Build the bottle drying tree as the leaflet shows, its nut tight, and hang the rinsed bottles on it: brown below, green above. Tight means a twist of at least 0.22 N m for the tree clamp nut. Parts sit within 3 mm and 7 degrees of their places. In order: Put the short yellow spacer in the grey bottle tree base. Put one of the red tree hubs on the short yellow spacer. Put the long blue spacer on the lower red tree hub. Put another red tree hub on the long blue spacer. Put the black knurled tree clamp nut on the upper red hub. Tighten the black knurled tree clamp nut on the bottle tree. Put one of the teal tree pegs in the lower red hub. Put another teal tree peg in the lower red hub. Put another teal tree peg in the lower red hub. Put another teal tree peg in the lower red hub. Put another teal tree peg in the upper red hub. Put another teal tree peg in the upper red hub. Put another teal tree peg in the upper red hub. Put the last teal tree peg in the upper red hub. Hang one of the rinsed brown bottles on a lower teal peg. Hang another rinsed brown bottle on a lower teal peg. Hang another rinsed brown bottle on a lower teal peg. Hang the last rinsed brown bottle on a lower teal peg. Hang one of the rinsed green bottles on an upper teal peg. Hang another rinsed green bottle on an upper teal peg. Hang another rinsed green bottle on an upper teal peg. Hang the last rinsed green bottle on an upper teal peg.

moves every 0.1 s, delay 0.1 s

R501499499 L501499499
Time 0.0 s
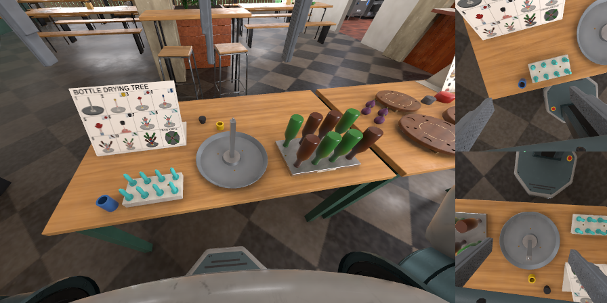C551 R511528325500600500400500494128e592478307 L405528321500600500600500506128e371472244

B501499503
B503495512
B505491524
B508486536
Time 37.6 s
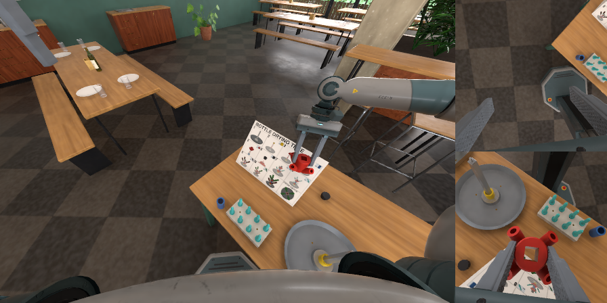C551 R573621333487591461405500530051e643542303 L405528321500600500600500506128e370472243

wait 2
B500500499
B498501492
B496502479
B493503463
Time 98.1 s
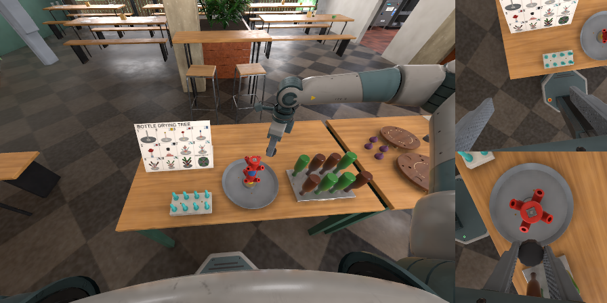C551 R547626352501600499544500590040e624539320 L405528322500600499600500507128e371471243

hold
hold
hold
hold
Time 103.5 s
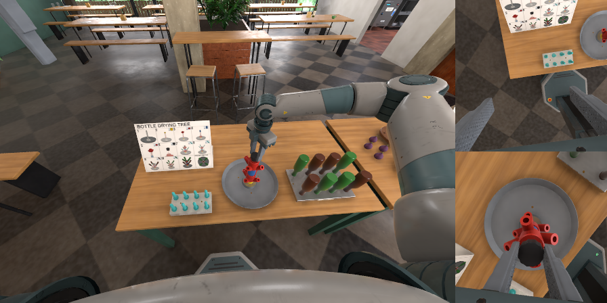C551 R534642358501600501540500408040e611552331 L405527321500600500600500507128e370471244

hold
R498503500500513501500
hold
hold
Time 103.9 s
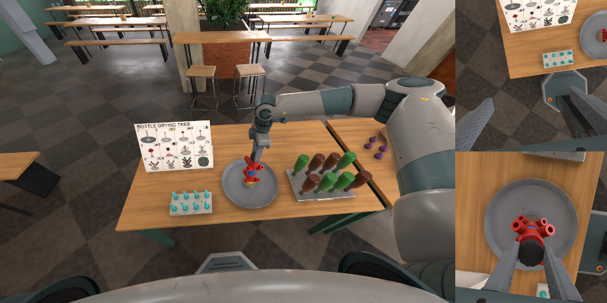C551 R534642358501600500505500400040e611553331 L405527321500600500600500507128e370471244

hold
hold
R500499500500500500500
hold
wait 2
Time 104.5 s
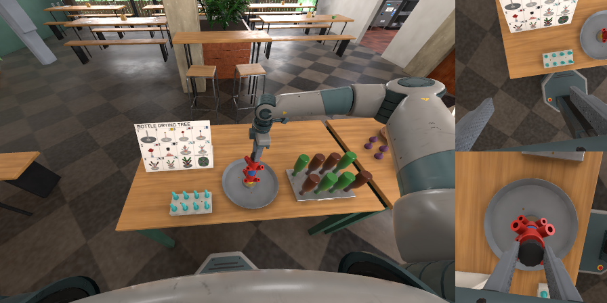C551 R534642357501600500504500400040e611553331 L405527321500600500600500507128e370471244

R500499499
hold
hold
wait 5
R499501500500500501514
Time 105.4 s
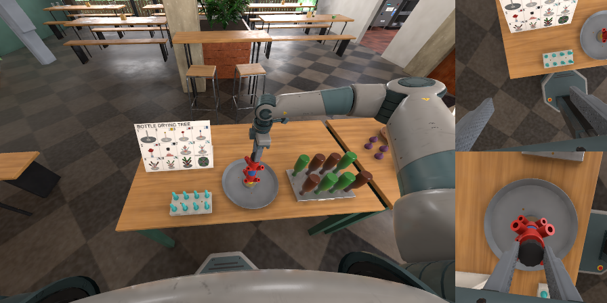C551 R534642357502600500504500400040e612553330 L405527321500600500600500506128e371471243

R498503500500495501500
R498503500500476501500
R499502499500455500500
R500500499500438500500e498498501
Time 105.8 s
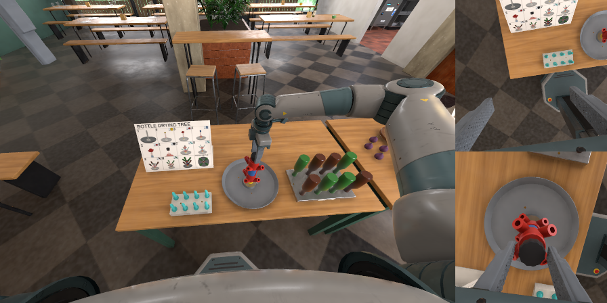C551 R534643357501600500517500401054e612554330 L405527321500600500600500507128e371471243

R500499498500430500500
R500499499500427501500
R500499499500426501500e499495501
R500499499500426500500
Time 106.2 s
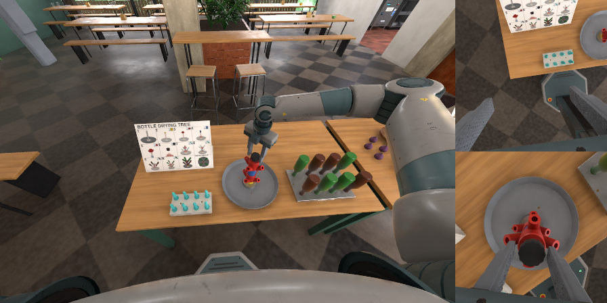C551 R534643357500600500580500440054e611553330 L405527321500600500600500506128e371471243

R501499499500425500500
R500499499500425500500
R500499499500425500500e498496501
R500499499500426500500
